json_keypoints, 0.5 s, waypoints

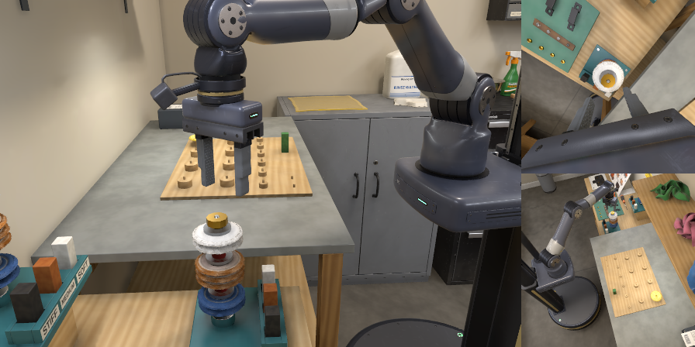R 624 294 1075, 1 0 -100, 71 -71 0, 55. Base. Camera 653 862 1302, -14 -92 -36, -99 15 -2
{"arm": {"points": [622.9, 293.4, 1194.9, 597.1, 320.1, 1074.8, 650.6, 266.9, 1075.1]}, "base": [0.0, 0.0, 0.000]}

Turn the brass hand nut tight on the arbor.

{"arm": {"points": [541.7, 251.3, 1213.1, 515.6, 277.9, 1092.9, 569.0, 224.7, 1093.2]}, "base": [0.0, -0.1, 0.000]}
